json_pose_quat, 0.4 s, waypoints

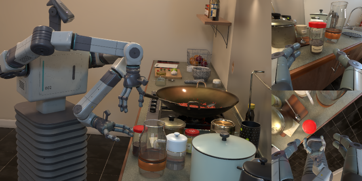R 630 62 224, 5 -1 -100, 16 -99 2, 90, tips 0 -54 145, 12 53 147, -12 53 146. L 566 72 63, 96 25 -14, 26 -97 0, 90, tips 0 54 146, 12 -53 147, -12 -53 147. Camera 1790 -896 701, -74 62 -26, 63 77 4
{"right": {"position": [0.630, 0.062, 0.224], "rotation": [0.008, 0.996, 0.080, 0.025], "gripper": 0.090, "thumb": [0.000, -0.054, 0.145], "index": [0.012, 0.053, 0.147], "middle": [-0.012, 0.053, 0.146]}, "left": {"position": [0.566, 0.072, 0.063], "rotation": [0.083, -0.749, -0.099, -0.649], "gripper": 0.090, "thumb": [0.000, 0.054, 0.146], "index": [0.012, -0.053, 0.147], "middle": [-0.012, -0.053, 0.147]}}

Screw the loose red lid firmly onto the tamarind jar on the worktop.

{"right": {"position": [0.629, 0.061, 0.224], "thumb": [0.000, -0.055, 0.145]}, "left": {"position": [0.565, 0.070, 0.064], "rotation": [0.083, -0.749, -0.099, -0.650], "middle": [-0.012, -0.054, 0.147]}}
